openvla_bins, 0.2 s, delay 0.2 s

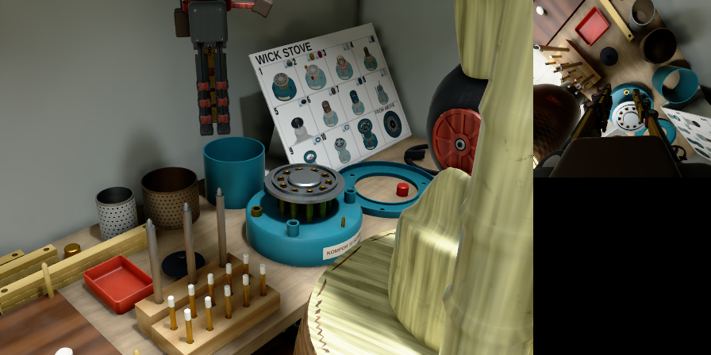R -82 -97 862, 2 89 47, -12 -46 88, 40. Camera 564, -1 -89 -46

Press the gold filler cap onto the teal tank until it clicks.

93 147 133 127 107 118 78
